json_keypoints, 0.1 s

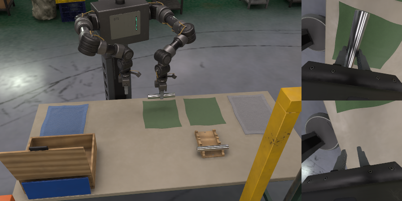R 416 -123 123, 0 0 -100, 95 -32 0, 31. L 529 77 97, 0 0 -100, 95 -32 0, 29. Base. Camera 1833 -647 1259, -70 35 -63, 43 90 1
{"right": {"points": [416.4, -122.7, 242.6, 392.3, -114.6, 122.6, 440.2, -130.6, 122.6]}, "left": {"points": [528.6, 76.7, 216.8, 552.6, 69.1, 96.9, 505.7, 84.8, 96.7]}, "base": [0.0, 0.0, 0.000]}

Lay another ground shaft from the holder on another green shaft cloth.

{"right": {"points": [416.4, -122.8, 243.1, 392.1, -114.9, 123.1, 440.0, -130.9, 123.0]}, "left": {"points": [528.7, 76.9, 220.1, 538.7, 74.0, 100.1, 519.8, 80.4, 100.0]}, "base": [0.2, 0.0, 0.000]}
